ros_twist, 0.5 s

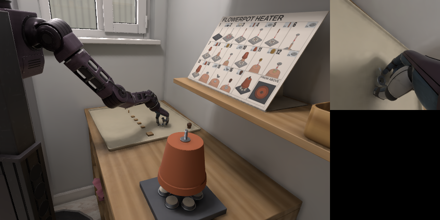R 432 -534 801, 0 -1 -100, 34 -94 1, 21, tips 13 16 105, 12 62 105, 5 37 63, -9 34 56, -18 33 50. Base. Camera -659 -603 1319, 93 5 -37, 7 -100 5

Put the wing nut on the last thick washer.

twist: {linear: {x: -0.001, y: -0.001, z: -0.006}, angular: {x: 0.00, y: 0.00, z: -0.02}}
gripper: {position: 0.011}
thumb: {thumb_x: 0.001, thumb_y: 0.015, thumb_z: 0.000}
index: {index_x: 0.001, index_y: -0.015, index_z: 0.000}
middle: {middle_x: 0.000, middle_y: 0.000, middle_z: 0.000}
ring: {ring_x: 0.000, ring_y: 0.000, ring_z: 0.000}
little: {little_x: 0.000, little_y: 0.000, little_z: 0.000}
cmd_vel: {linear: {x: 0.000, y: 0.000}, angular: {z: 0.000}}
